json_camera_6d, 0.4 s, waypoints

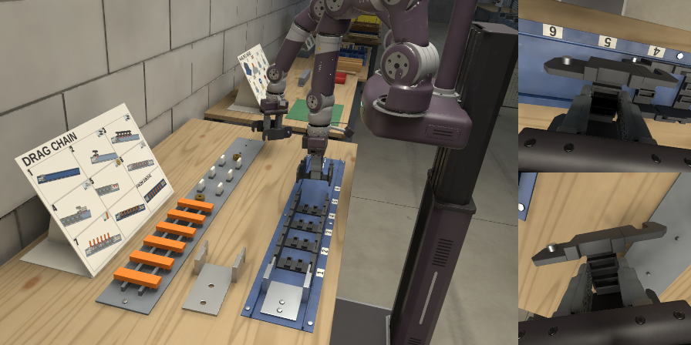R 48 -156 1635, -7 89 44, -90 13 -41, 35. L 174 1 1317, 0 93 37, -25 36 -90, 35. Base. Camera 656, 7 -90 -44
{"right": {"position": [0.048, -0.156, 1.635], "rotation": [0.424, 0.428, -0.798, -0.903, 0.130, -0.410], "gripper": 0.035}, "left": {"position": [0.174, 0.001, 1.317], "rotation": [0.969, 0.092, -0.231, -0.249, 0.359, -0.900], "gripper": 0.035}, "base": [0.000, 0.000, 0.000]}

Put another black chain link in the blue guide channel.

{"right": {"position": [0.049, -0.156, 1.635], "rotation": [0.424, 0.428, -0.798, -0.903, 0.130, -0.410], "gripper": 0.025}, "left": {"position": [0.173, 0.014, 1.323], "rotation": [0.968, 0.093, -0.231, -0.249, 0.359, -0.900], "gripper": 0.000}, "base": [0.000, 0.000, 0.000]}
